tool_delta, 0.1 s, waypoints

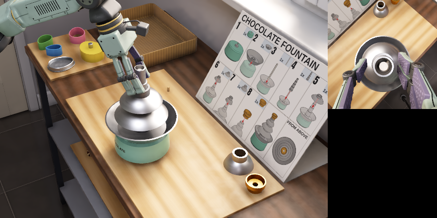R -61 676 974, 39 91 -12, -30 0 -95, 60. Base. Camera 1767, 0 62 79, 100 0 0

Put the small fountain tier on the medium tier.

R539499503506500487500 B500500500
